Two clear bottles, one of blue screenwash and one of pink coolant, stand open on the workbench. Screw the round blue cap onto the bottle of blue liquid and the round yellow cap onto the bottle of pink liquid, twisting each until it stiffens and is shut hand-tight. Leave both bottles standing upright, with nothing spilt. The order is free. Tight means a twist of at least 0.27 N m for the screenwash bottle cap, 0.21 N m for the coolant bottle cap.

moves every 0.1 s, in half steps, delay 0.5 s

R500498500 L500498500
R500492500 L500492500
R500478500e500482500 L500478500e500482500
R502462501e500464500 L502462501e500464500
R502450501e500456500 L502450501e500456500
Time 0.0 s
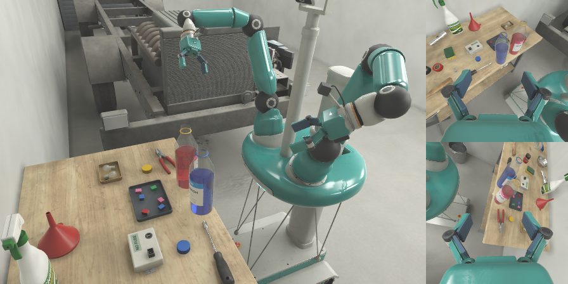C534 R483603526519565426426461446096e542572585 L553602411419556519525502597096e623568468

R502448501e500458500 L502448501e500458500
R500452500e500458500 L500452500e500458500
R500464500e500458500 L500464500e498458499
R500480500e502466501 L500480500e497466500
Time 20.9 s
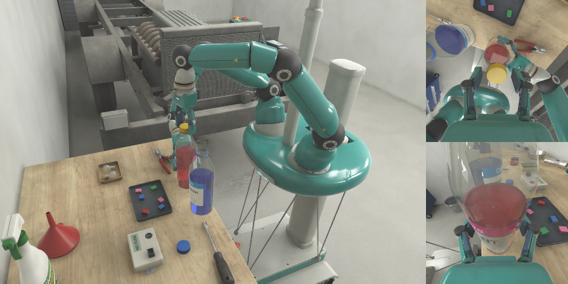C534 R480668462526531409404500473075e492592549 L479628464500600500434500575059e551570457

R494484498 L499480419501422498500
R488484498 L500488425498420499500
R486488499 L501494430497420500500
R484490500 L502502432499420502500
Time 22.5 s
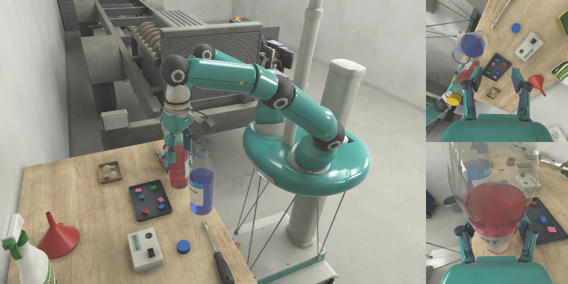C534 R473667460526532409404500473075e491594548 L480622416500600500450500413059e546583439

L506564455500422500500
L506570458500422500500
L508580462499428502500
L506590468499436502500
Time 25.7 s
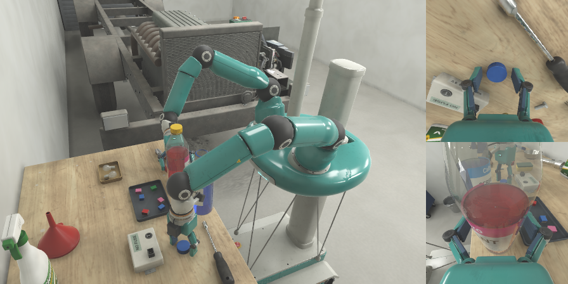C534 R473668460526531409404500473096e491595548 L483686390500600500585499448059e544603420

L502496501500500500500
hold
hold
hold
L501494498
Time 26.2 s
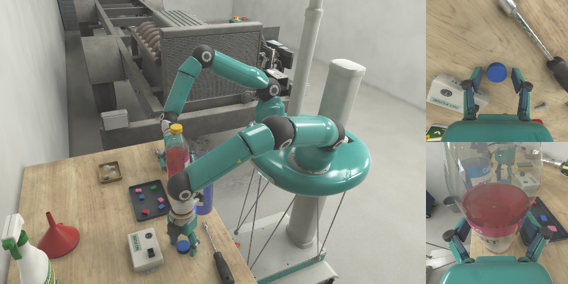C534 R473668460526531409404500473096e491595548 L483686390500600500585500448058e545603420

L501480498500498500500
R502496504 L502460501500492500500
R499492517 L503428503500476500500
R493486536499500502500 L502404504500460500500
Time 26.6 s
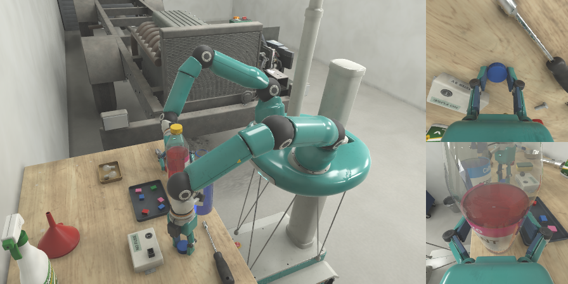C534 R473668460526531409404500473096e491595548 L483686391500600500585500448038e545603420

R489476569499500504500 L504396511500442500500
R496470593499500504500 L509400518500430500500
R532470594497504500500 L512404526500426500500
R572472576498510496500 L514408530500426500500
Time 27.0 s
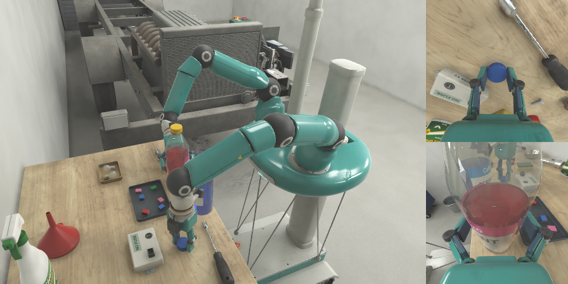C534 R473668461526532409404500473096e491595548 L483680390500600500588500452038e545602420

R598474535498516493500 L516412534500426500500
R606476497498518493500 L518412535500424500500
R597482464499520492500 L518414538501424498500
R581486443500522490500 L518414541503426500500
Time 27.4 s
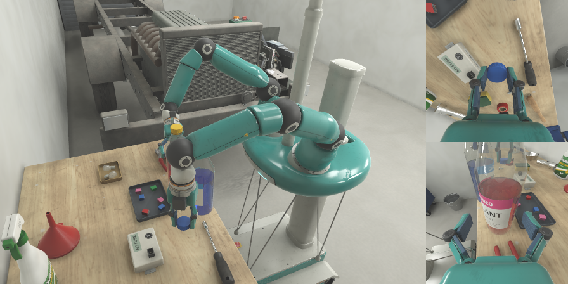C534 R471663476524531408404498474096e492591558 L484659393500600500600500495038e548593424

R559494429502524491500 L520416545500426500500
R538500425502528494500 L523420553500428500500
R513510422501532498500 L528428567500432500500
R492518418502532504500 L533440579500440500500
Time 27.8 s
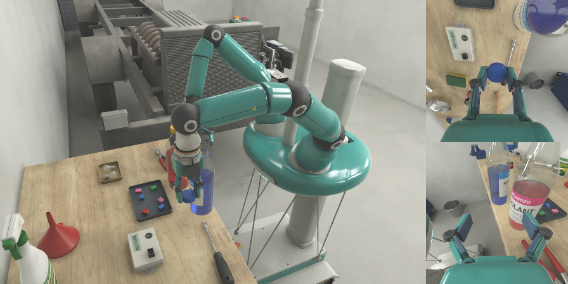C534 R491658481514529405401502486096e501579566 L487640400500600499587500549038e553583428

R480522418501528508500 L536464582501462498500
R477522421501522511500 L534486578501484498500
R482518441501514508500 L524498559
R487510463 L515500536502502501500
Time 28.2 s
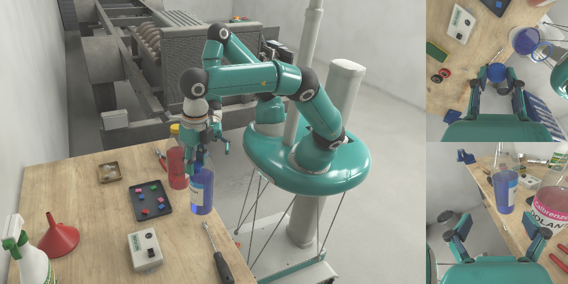C534 R503658466497530405400507505096e505575553 L491623411500600500550500587038e558574434

R491502482 L507500516502504501500
hold
L502498501
R500496500
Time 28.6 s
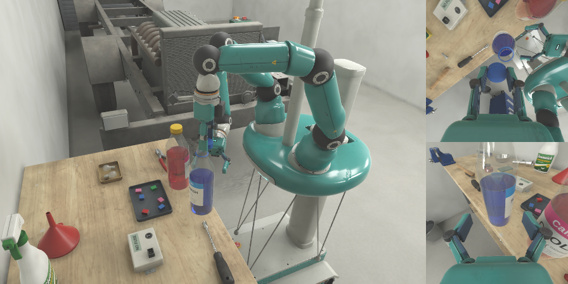C534 R500663449479530407403501523096e508579533 L498617428500600499528501596038e568565441

hold
hold
hold
L500498500
hold
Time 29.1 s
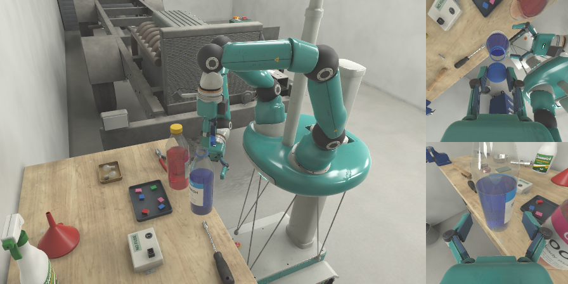C534 R498664446477530407403500524096e508581529 L500617431500600500530500596038e571563442

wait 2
R501500493 L495502503
R497500485 L485506506
R493504471 L480510509
R489506463 L480514509
R490506458 L488516505
R490504458 L496514502
R492504462 L500512500
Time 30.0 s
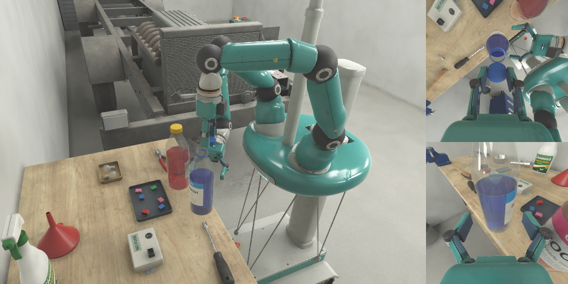C534 R498664445477530407403500524096e508581528 L498618432500600500530500596038e570563442

R493502471 L500510500
R495502481 L502508501
R497500487 L502506501
L502502501
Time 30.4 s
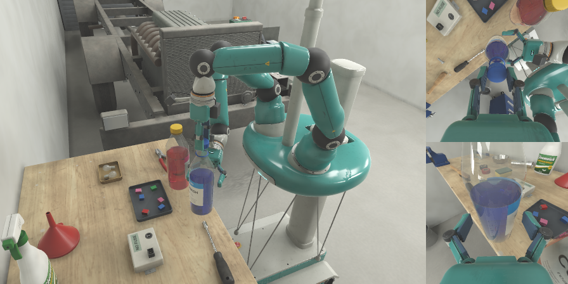C534 R496666437477530407403501524096e509584523 L495622433500600500530500595038e566565442

L502500501
hold
hold
hold
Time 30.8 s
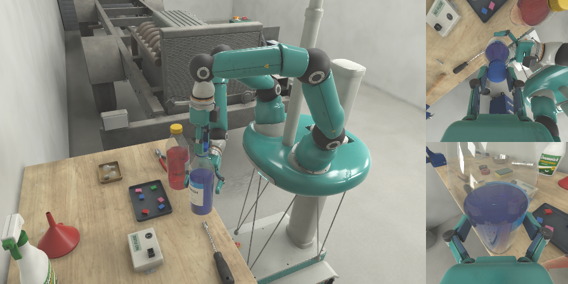C534 R494667431477530407403500524096e509586519 L495624433500600500530500595038e566565442

R502496501502500501471 L501500498
L500504500
L502506501500504500500
R500498500 L502506501500510500500
L503502500500522500500
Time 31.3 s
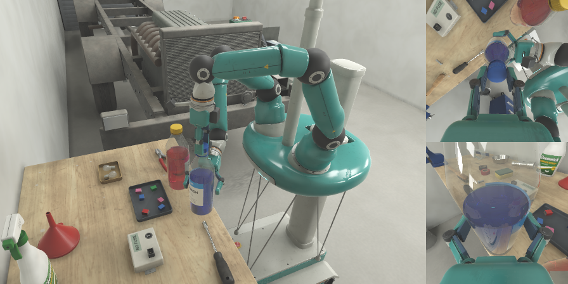C534 R494667430477530407403500524096e509587519 L495625433500600500530500595038e566565442

L502502501500534500500
L502502501500548500500
L502502501500560500500
L502502501500580500500
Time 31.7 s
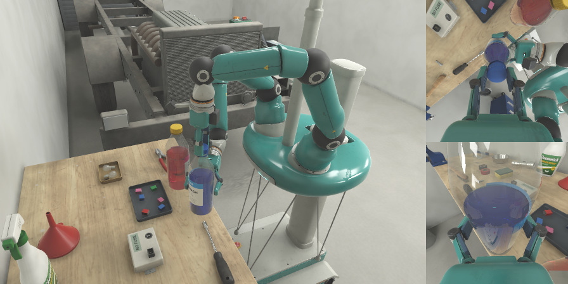C534 R494667430477530408403500524082e510586519 L495626433500600500532500595038e566565442

L502502501500596500500
L503502503500604500500
L503502503500606500500
L502502501500606497500
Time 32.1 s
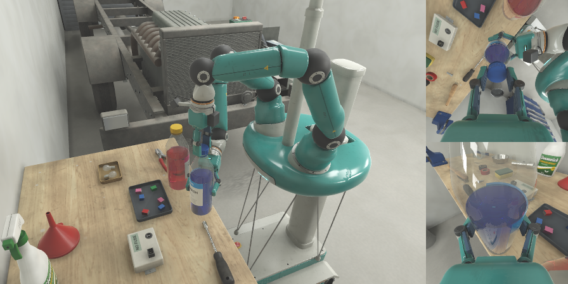C534 R494667430477530408403500524075e510586519 L495626433500600500557500582038e566565442

L502502501500606497500
L502502501500606500500
L503502503500606500500
L503502503500606500500
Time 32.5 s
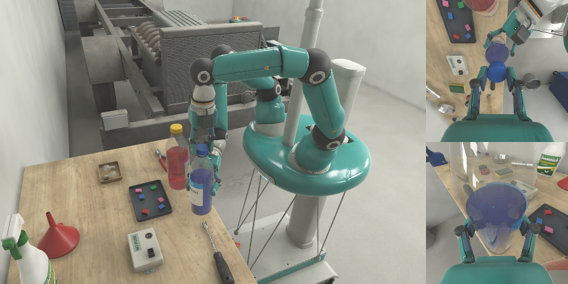C534 R494667430477530408403500524075e510586519 L495626433499600500597501526038e566565442

L502502501498608499500
L502502501498606499500
L502502501501606498500
L503502500500606500500
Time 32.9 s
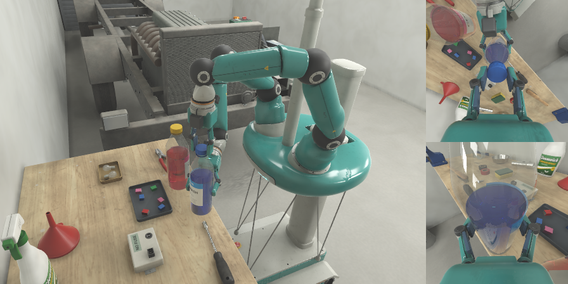C534 R494667430477530408403499524075e510586519 L495627433499600500587500450038e566565442

L503502500500606500500
L502502501500606500500
L502502501498606499500
L502502501500606500500
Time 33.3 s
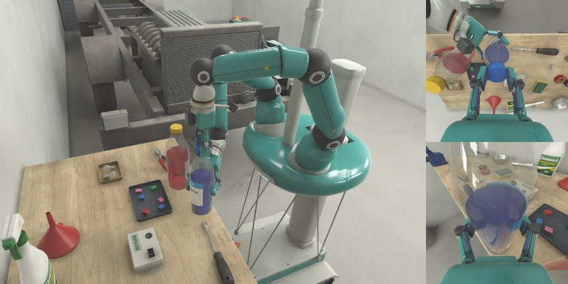C534 R494667430477530407403500524075e510586519 L495627433500600500527500404038e566565442

L503502500500606500500
L501502498500606500500
L500502500500606500500
L500500500500604500500
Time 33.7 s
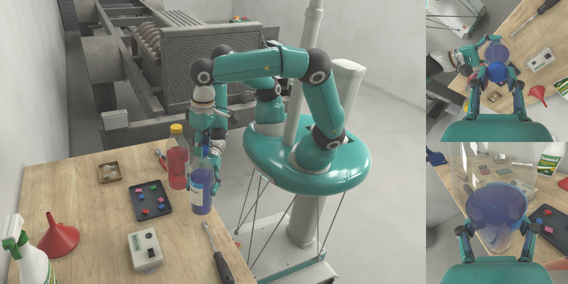C534 R494667430477530408403499524075e510586519 L495627433500600500451500413038e566565442

L502500501500600500500
L502500501500586500500
L503500500500570500500
L503500500500552500500
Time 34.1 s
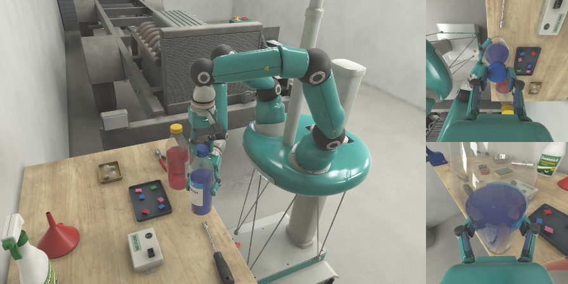C534 R494667430477530408403500524075e510586519 L495627433500600500404500472038e566565442

L501500498500534500500
L500500500500520500500
R500498500500496500504 L502500501500514500500
hold
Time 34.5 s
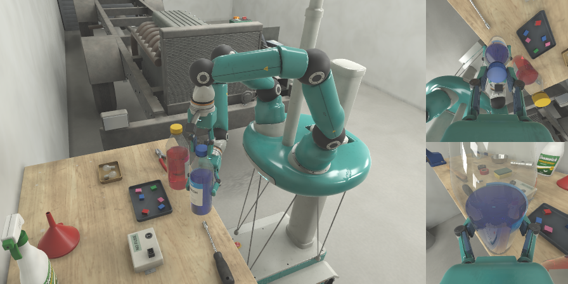C534 R494667430475530408403500526075e510586519 L495627433500600500407500537038e566565442

hold
hold
hold
R502498501500498500500
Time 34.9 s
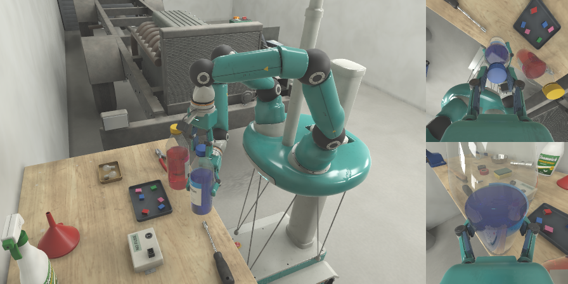C534 R494667430475530408403500526074e510586519 L495627433500600500417499555039e566565441

hold
hold
L502500501498512499500
L502500501498520499500
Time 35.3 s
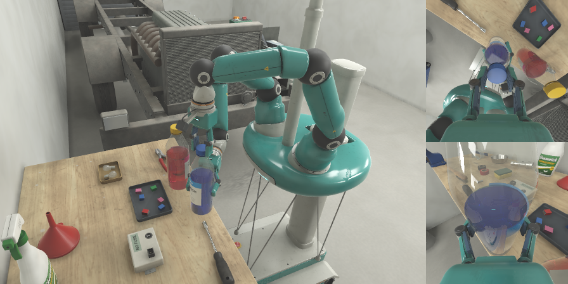C534 R494667430475530408403500526074e510586519 L495627433499600500418499557038e566565441

L503500500500526500500
L503500500501526498500
L502500501501520498500
L502502501500514500500
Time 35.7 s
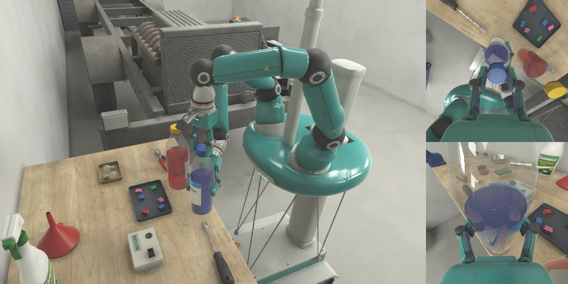C534 R494667430475530408404500526074e510586518 L495627433499600500418499557038e566565441

hold
hold
hold
R500500500498496499522 L502502501500502497531
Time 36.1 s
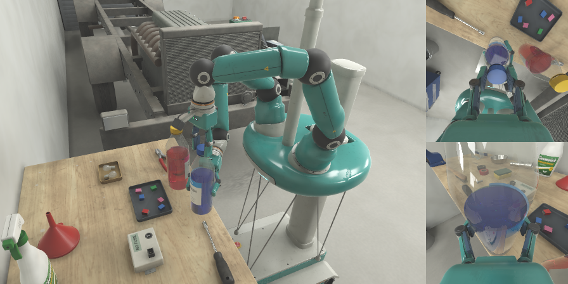C534 R494667430475530408404499526074e510586518 L495627433500600500428500570039e566565441

hold
hold
hold
hold
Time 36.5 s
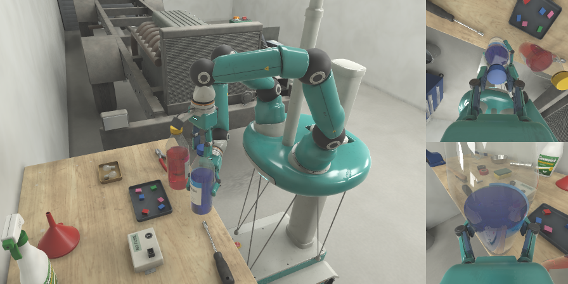C534 R494667430475530408404499526074e510586518 L495627433499600500431499572038e566565441

hold
hold
hold
R502496501 L500494500
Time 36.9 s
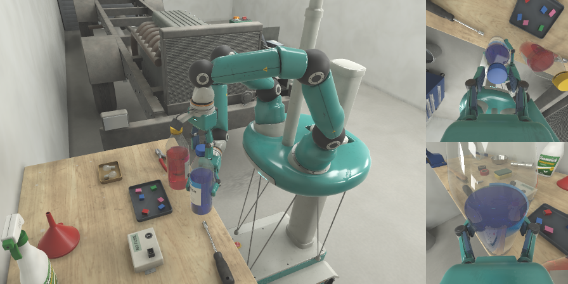C534 R494667430476529408403500525074e510587519 L495628433500600500431500573055e566565442

R505492512 L500482500499500504500
R508488528501500498500 L503470500497502510500
R515482551500500500500 L509456502491506521500
R519476571 L516448503486510533500
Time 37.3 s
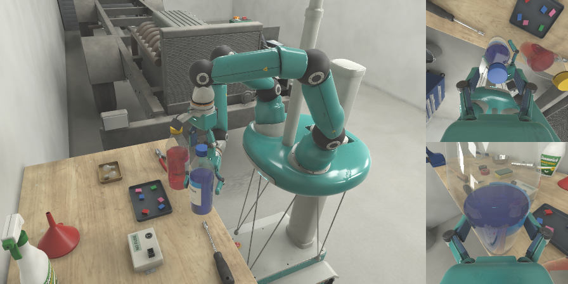C534 R494667430476529407403500525096e509587519 L495628433500600500432500573069e566565442

R523478576500500503500 L530454501484514538500
R522484568 L544466500482518537500
R516492547500500500500 L548474495479518537500
R507494529 L548478493479518537500
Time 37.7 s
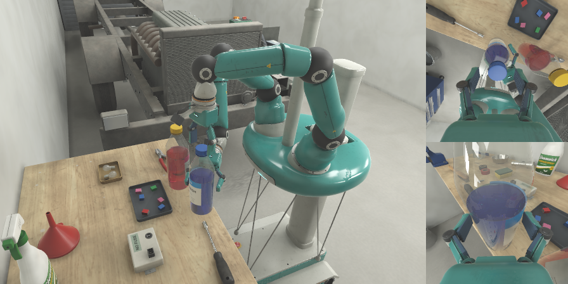C534 R495666434477530408403500525096e510585521 L495624432495600498432498574069e568564442

R504496514 L545478493482516534500
L542478493484514528500
L532480496490508518500
L521484499496502507500
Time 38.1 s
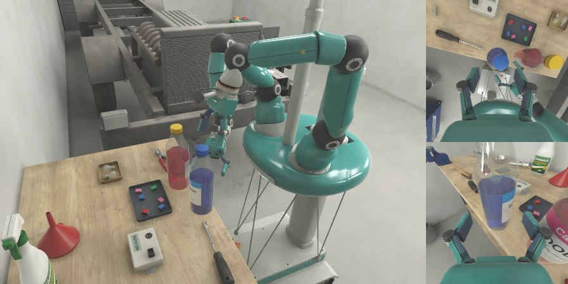C534 R499662449476530408403499525096e509579530 L502615433468594487443491582069e589557443

L510490500
L503494500500500500500
hold
hold
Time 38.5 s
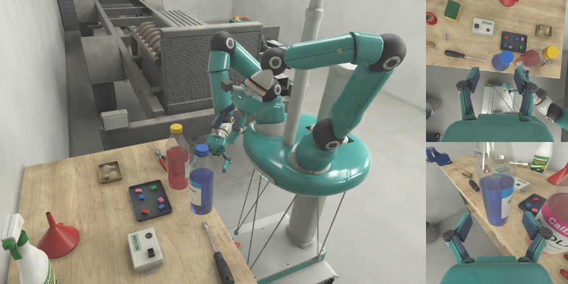C534 R500662452476530408403499525096e509578533 L511611431445581480454491589069e612555445

hold
hold
hold
hold
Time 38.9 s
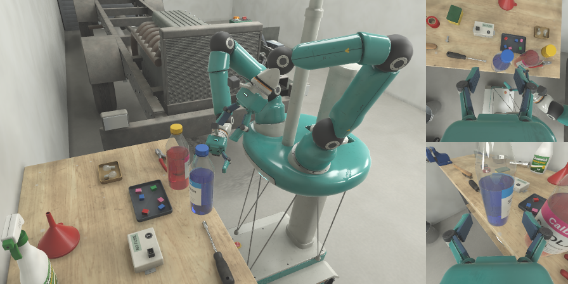C534 R500662452476530408403500525096e509578533 L513609431443580480455490589069e617556445

hold
hold
hold
hold
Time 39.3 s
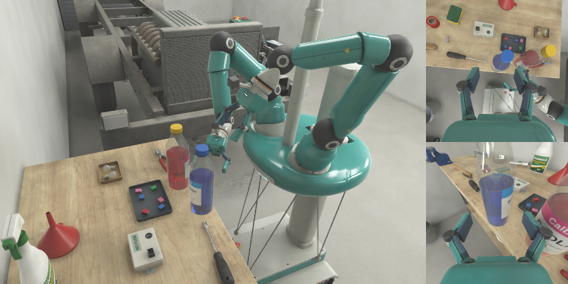C534 R500662452476530408403500525096e509578533 L513609431443580480455490589069e617556445

hold
hold
hold
hold
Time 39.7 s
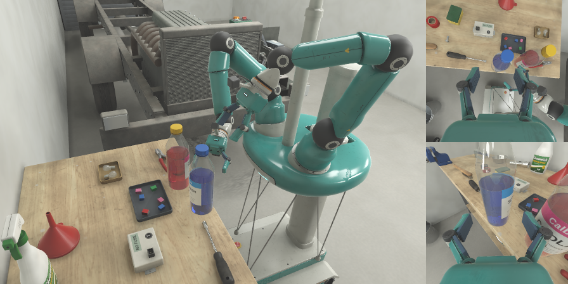C534 R500662452476530408403500525096e509578533 L513609431443580480455490589069e617556445

done
